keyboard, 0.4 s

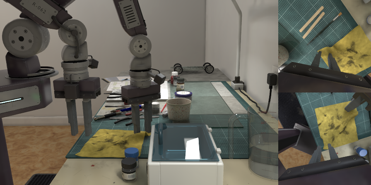R -169 284 720, 0 100 -1, 98 0 -19, 28. L -3 332 829, 0 100 0, -87 0 -50, 28. Camera 345, -1 25 97, 100 4 0

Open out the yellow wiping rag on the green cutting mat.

L> d7 f1 w20 q4
